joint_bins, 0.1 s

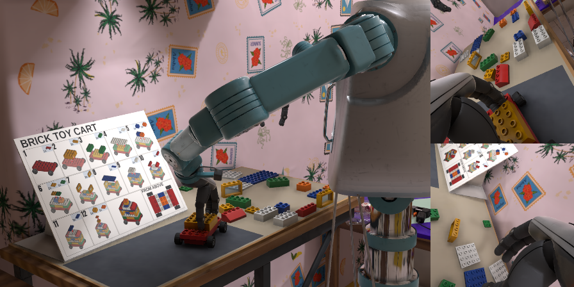R joints 23 77 -32 137 50 -59 38, 380 -280 208, 0 0 -100, 94 34 0, 42, tips 15 18 124, 24 75 125, 6 75 125. L joints 68 50 -97 92 106 -40 -62, 412 187 59, -1 0 -100, -6 100 1, 57, tips 17 -10 124, 25 -82 125, 7 -82 124. Torso joints 383. Base. Camera -130 1506 585, 35 -91 -23, -93 -36 -2

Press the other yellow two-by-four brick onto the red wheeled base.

128 128 128 128 128 128 128 111 128 128 128 128 128 128 128 128 128 127 127 128 127 127 129 128 113 128 128 128 128 128 128 128 128 128 128 128 128 128
